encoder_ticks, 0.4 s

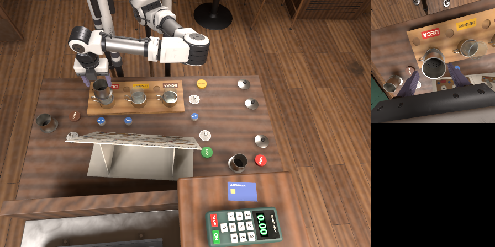R joints -8 104 75 128 -110 -93 -97, 428 -309 170, 1 -1 -100, 42 91 0, 72. Torso joints 636. Base. Camera 1060 -339 973, -36 28 -89, 49 87 7
1958,3231,2901,3499,801,992,944,72,636,0,0,2048

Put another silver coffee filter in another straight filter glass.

2097,3263,2939,3349,802,987,955,72,635,0,0,2048
